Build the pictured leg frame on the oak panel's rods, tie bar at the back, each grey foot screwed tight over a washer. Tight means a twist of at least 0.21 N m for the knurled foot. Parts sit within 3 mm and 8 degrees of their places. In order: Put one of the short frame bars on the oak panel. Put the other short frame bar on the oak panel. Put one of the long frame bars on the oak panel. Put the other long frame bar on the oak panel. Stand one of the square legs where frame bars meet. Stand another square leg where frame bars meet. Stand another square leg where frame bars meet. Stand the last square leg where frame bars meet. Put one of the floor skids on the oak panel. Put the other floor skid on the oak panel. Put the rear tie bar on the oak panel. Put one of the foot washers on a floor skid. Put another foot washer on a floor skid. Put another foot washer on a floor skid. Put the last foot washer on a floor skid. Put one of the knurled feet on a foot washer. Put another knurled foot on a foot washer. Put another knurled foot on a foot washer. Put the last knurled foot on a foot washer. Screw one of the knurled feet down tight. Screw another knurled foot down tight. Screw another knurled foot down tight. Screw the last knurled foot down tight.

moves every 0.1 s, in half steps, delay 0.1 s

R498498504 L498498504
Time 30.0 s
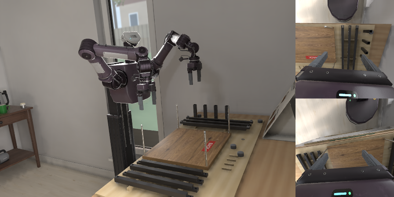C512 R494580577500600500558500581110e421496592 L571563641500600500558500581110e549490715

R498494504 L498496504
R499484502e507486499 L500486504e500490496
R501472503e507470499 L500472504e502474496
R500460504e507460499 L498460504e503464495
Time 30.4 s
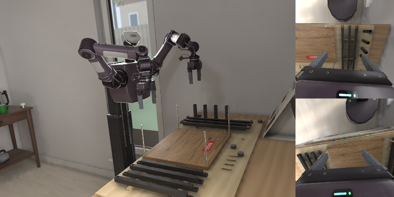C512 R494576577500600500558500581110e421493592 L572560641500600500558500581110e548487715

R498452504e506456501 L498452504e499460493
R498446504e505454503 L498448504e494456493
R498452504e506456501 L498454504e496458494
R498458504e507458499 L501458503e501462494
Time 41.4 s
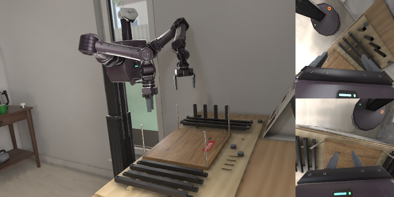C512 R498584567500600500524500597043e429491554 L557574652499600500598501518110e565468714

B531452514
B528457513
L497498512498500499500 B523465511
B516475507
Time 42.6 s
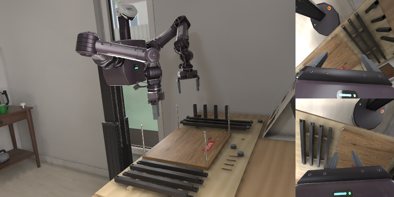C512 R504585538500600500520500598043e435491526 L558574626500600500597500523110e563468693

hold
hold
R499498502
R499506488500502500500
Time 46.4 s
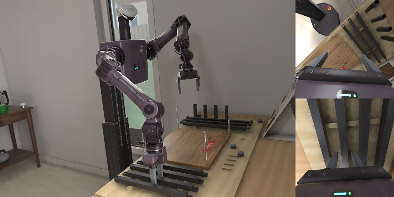C512 R498633478500600500552500585043e454521525 L558574626500600500597500523110e563468693

R498498504500500500460
R498498504500500500460
R498498504500500500460
hold
R499496502500500500470
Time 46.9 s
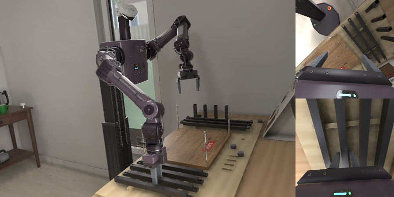C512 R498633478500600500552500585020e455521525 L558574626500600500597500523110e563468693

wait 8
R498494504
hold
hold
hold
R498480504
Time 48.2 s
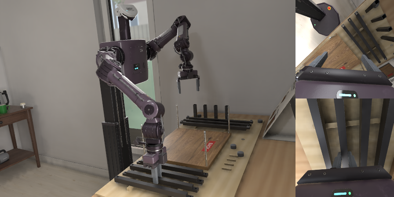C512 R498633478500600500552500585020e455521525 L558574626500600500597500523110e563468693

R498460504
R499442506
R499428511
R505412518
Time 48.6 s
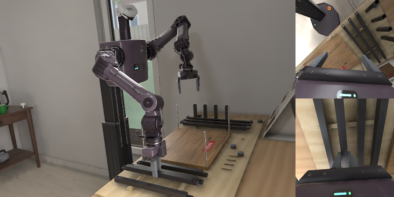C512 R498621478500600500552500585020e449515524 L558574626500600500597500523110e563468693

R512402527e478454496
R518404541e479454497
R523414555
R529430571
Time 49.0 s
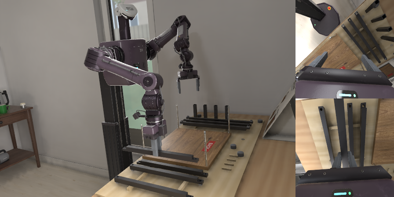C512 R502601486500600500552500585020e442506523 L558574626500600500597500523110e563467693

R535444582
R540454589
R541464592e517486501
R540472589e525476503
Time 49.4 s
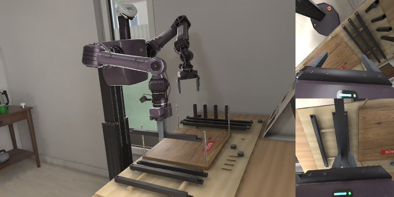C512 R510592505500600500552500585020e441502523 L558574626500600500597500523110e563468693

R536480580e531478504
R529488566e528490502
R520496551e528496502
R515500535
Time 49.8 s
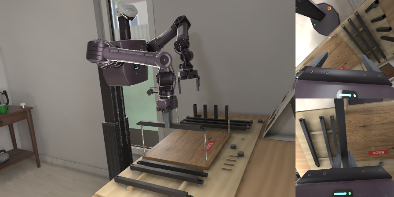C512 R517589519500600500552500585020e446499524 L558574627500600500597500523110e563468693

R507502523
R503502512
hold
hold
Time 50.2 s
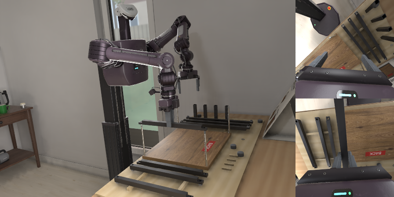C512 R518590522500600500552500585020e448500524 L558574626500600500597500523110e563468693

hold
R498496504
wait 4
R500502504
R500508504
R500512504
R498514504
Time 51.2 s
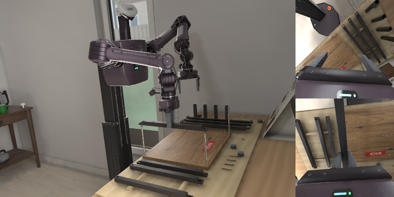C512 R519592522500600500552500585020e448500524 L558574626500600500597500523110e563468693

R498510504
R498506504
hold
R500498504
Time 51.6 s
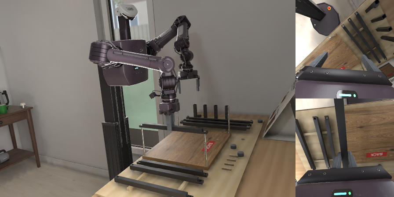C512 R518595522500600500552500585020e449501524 L558574626500600500597500523110e563468693

R497496505
hold
R497496501
R498496499
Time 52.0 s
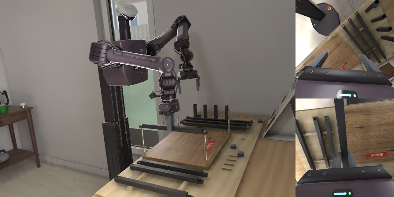C512 R518595522500600500552500585020e448501524 L558574626500600500597500523110e563468693

R500498500
R501498503
R500502504
R500504504
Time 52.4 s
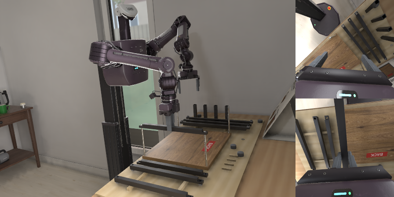C512 R518595522500600500552500585020e449502524 L558574626500600500597500523110e563468693

R498500504
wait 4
R498498504
hold
hold
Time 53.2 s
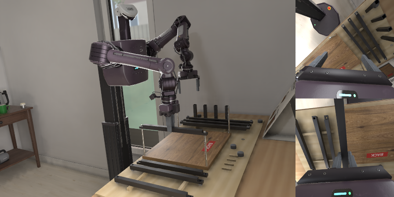C512 R518596522500600500552500585020e449502524 L558574626500600500597500523110e563468693

hold
R498514504
R498532504
R499546502
R499558502e522520501
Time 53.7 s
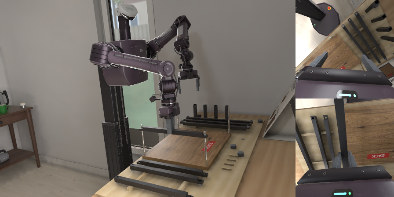C512 R518601522500600500552500585020e450504524 L558574626500600500597500523110e563468693

R498574504e528524502
R500584504e532534502
R498582504e533538504
R499572502e528538506
